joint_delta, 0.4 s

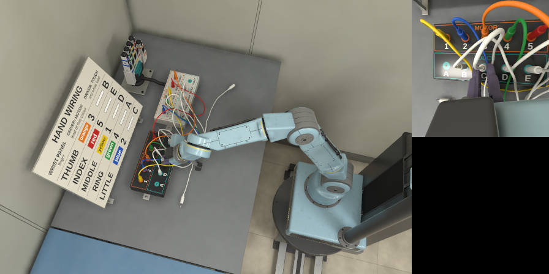R joints 0 28 20 82 -32 38 8, 706 143 72, 63 12 -77, 19 -98 0, 10. Torso joints 236. Base. Camera 468 594 1296, 9 -43 -90, -97 -23 1

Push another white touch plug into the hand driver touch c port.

R496508494509499481512490
